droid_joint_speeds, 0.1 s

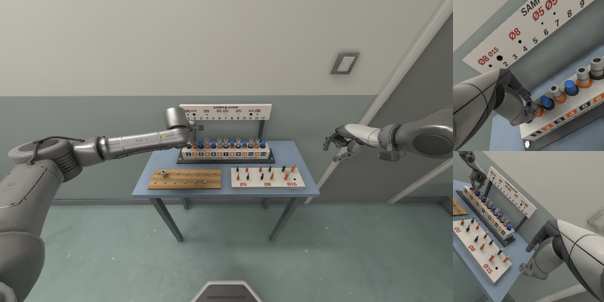R joints 16 107 -21 121 -91 29 -163, 508 -358 232, 20 7 -98, 92 34 21, 17, tips 15 28 134, 17 73 135, 7 47 80, -11 44 72. L joints 63 50 -71 103 38 -69 76, 729 165 100, 5 -1 -100, -100 -1 -5, 5, tips 16 -35 134, 17 -63 135, 7 -49 68, -11 -47 60. Torso joints 723. Base. Head 0 43. Camera 135 -1 595, 73 0 -69, 0 -100 0

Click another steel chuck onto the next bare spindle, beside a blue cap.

[0.00, 0.00, 0.00, 0.00, 0.00, 0.00, 0.00, 0.84, 0.000, 0.000, 0.000, 0.000, 0.000, 0.000, 0.000, 0.000, 0.000, 0.000, 0.000, 0.000, 0.00, 0.00, 0.00, 0.00, 0.00, 0.00, 0.00, 1.00, 0.000, 0.000, 0.000, 0.000, 0.000, 0.000, 0.000, 0.000, 0.000, 0.000, 0.000, 0.000, 0.000, 0.000, 0.000, 0.00, 0.00, 0.00]
